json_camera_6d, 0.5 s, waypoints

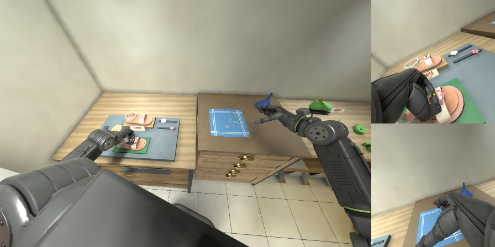R 313 -38 526, -75 6 65, 46 -66 59, 81, tips 13 -10 103, 18 89 104, 3 90 105, -11 90 102, -24 88 86. L -282 90 677, 25 59 77, 11 77 -63, 3, tips 15 -28 90, 15 -48 92, 5 -37 56, -8 -35 51, -18 -34 45. Base. Camera 666, 0 -63 -78
{"right": {"position": [0.313, -0.038, 0.526], "rotation": [-0.466, -0.751, -0.469, 0.464, -0.658, 0.593], "gripper": 0.081, "thumb": [0.013, -0.010, 0.103], "index": [0.018, 0.089, 0.104], "middle": [0.003, 0.090, 0.105], "ring": [-0.011, 0.090, 0.102], "little": [-0.024, 0.088, 0.086]}, "left": {"position": [-0.282, 0.090, 0.677], "rotation": [0.963, -0.238, -0.130, 0.107, 0.773, -0.625], "gripper": 0.003, "thumb": [0.015, -0.028, 0.090], "index": [0.015, -0.048, 0.092], "middle": [0.005, -0.037, 0.056], "ring": [-0.008, -0.035, 0.051], "little": [-0.018, -0.034, 0.045]}, "base": [0.000, 0.000, 0.000]}

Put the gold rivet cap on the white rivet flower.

{"right": {"position": [0.313, -0.038, 0.526], "rotation": [-0.465, -0.751, -0.469, 0.464, -0.658, 0.593], "gripper": 0.081, "thumb": [0.013, -0.010, 0.103], "index": [0.018, 0.089, 0.104], "middle": [0.003, 0.090, 0.105], "ring": [-0.011, 0.090, 0.102], "little": [-0.024, 0.088, 0.086]}, "left": {"position": [-0.282, 0.093, 0.682], "rotation": [0.958, -0.233, -0.167, 0.081, 0.778, -0.623], "gripper": 0.000, "thumb": [0.015, -0.031, 0.089], "index": [0.016, -0.044, 0.090], "middle": [0.005, -0.037, 0.056], "ring": [-0.008, -0.035, 0.051], "little": [-0.017, -0.033, 0.046]}, "base": [0.000, 0.000, 0.000]}
